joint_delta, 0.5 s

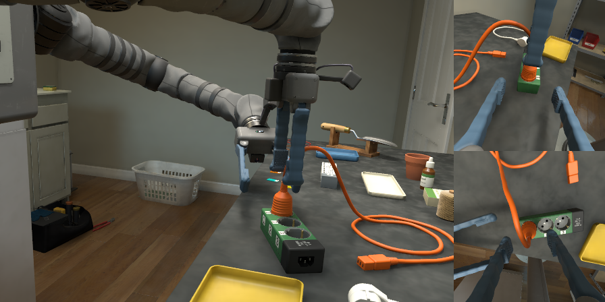R joints 95 -14 -97 49 -114 105 -170, 568 156 120, 0 0 -100, 33 -94 0, 64. L joints 47 68 -64 99 -52 48 -94, 539 228 72, 30 -86 -41, -94 -33 0, 86. Camera 578 -484 284, -17 96 -21, 98 19 6

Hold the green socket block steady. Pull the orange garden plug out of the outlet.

R491500497501497491505492 L497477492496490478512492
